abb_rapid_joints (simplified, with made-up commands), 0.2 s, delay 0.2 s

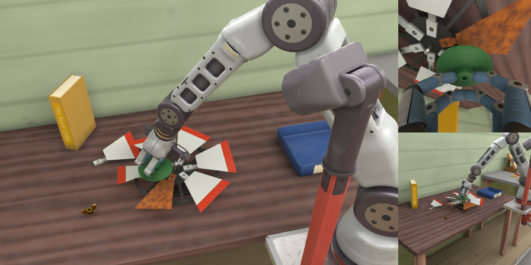R joints -52 28 114 -1 12 -88, 668 477 133, 27 34 -90, -78 62 0, 24, tips 18 -19 131, 18 21 130, -18 6 131, -18 -5 131. Torso joints 372. Base. Camera -147 470 884, 77 -13 -63, -20 -98 -4
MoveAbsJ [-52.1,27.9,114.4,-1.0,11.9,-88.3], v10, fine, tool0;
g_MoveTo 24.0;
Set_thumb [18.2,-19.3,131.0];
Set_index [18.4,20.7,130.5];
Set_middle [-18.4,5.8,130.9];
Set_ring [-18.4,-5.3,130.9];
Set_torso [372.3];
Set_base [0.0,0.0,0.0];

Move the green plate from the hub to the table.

MoveAbsJ [-60.4,30.8,109.3,0.0,12.9,-89.5], v300, fine, tool0;
g_MoveTo 9.5;
Set_thumb [18.3,-6.8,124.5];
Set_index [18.4,2.7,121.2];
Set_middle [-18.4,-12.2,118.6];
Set_ring [-18.4,12.6,118.6];
Set_base [0.0,-0.1,0.0];
